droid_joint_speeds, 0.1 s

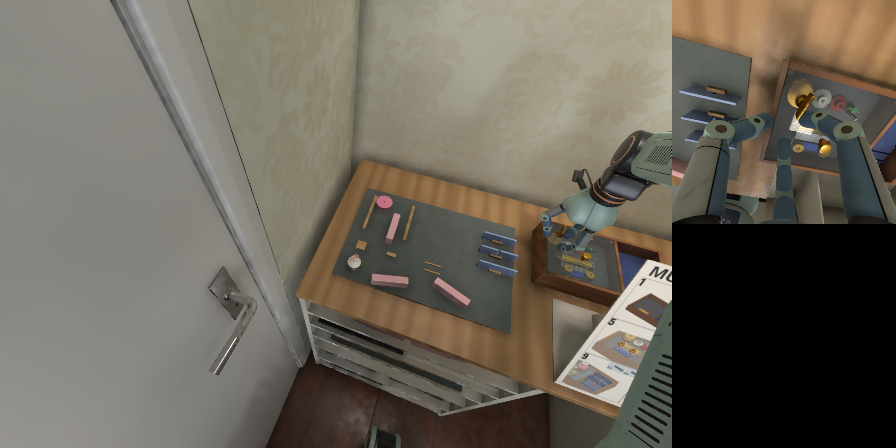R joints 11 45 71 2 56 93, 595 -118 87, 0 0 -100, -26 -96 0, 32, tips 0 -23 147, 23 15 148, -19 12 146. Torso joints 279. Base. Camera 40 236 699, 54 20 -82, 36 -93 0

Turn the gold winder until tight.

[-0.09, 0.10, -0.20, -0.02, 0.10, 0.10, 0.79, 0.000, 0.000, 0.000, -0.016, -0.011, -0.008, 0.000, 0.000, 0.000, 0.000, 0.000, 0.000, 0.00]
